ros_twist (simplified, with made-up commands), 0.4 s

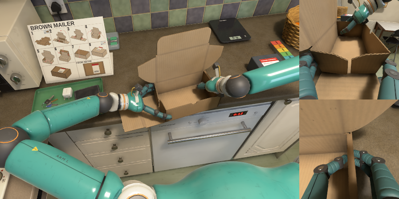R 531 -101 976, 72 10 -69, 14 -99 0, 6, tips 0 -10 145, 12 13 147, -12 14 146. L 460 100 994, 15 -92 -35, -99 -16 -1, 126, tips 0 82 141, 12 -81 142, -12 -79 143. Base. Camera -15 184 1617, 62 -5 -79, -14 -99 -5

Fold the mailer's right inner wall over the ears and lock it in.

right_twist: {linear: {x: 0.001, y: 0.002, z: -0.005}, angular: {x: 0.01, y: -0.05, z: -0.01}}
right_gripper: {position: 0.000}
right_thumb: {thumb_x: 0.000, thumb_y: 0.000, thumb_z: 0.000}
right_index: {index_x: 0.000, index_y: 0.000, index_z: 0.000}
right_middle: {middle_x: 0.000, middle_y: 0.000, middle_z: 0.000}
left_twist: {linear: {x: 0.000, y: 0.000, z: 0.000}, angular: {x: 0.00, y: 0.00, z: 0.00}}
left_gripper: {position: 0.126}
left_thumb: {thumb_x: 0.000, thumb_y: 0.013, thumb_z: -0.005}
left_index: {index_x: 0.000, index_y: -0.006, index_z: -0.004}
left_middle: {middle_x: 0.000, middle_y: -0.007, middle_z: -0.003}
cmd_vel: {linear: {x: 0.000, y: 0.000}, angular: {z: 0.000}}
